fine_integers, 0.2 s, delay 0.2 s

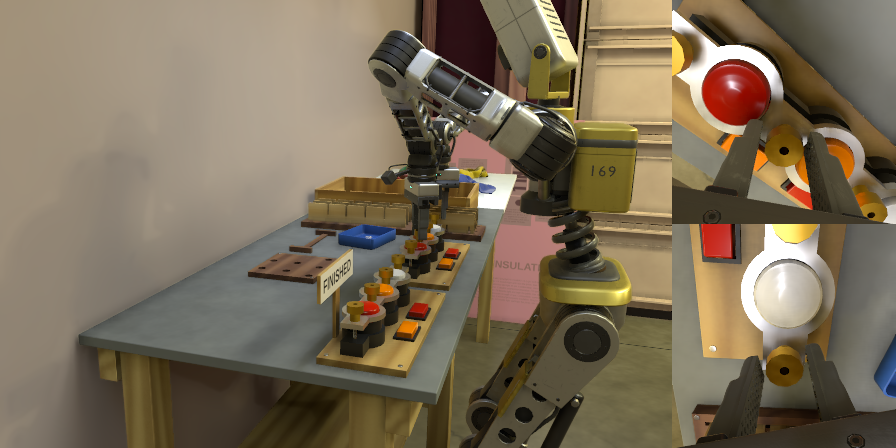R 293 -204 93, 0 0 -100, 96 26 0, 34. L 298 -13 89, 0 0 -100, 46 -89 0, 35. Base. Camera 65 1339 417, 30 -93 -22, -95 -31 0
29314,-20404,9295,19042,24977,13,3425,29773,-1283,8850,30484,7496,-17,3471,0,0,0

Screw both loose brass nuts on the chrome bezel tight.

29328,-20405,9286,14938,27627,21,3425,29758,-1281,8854,28964,12093,-8,3471,-5,-2,-2
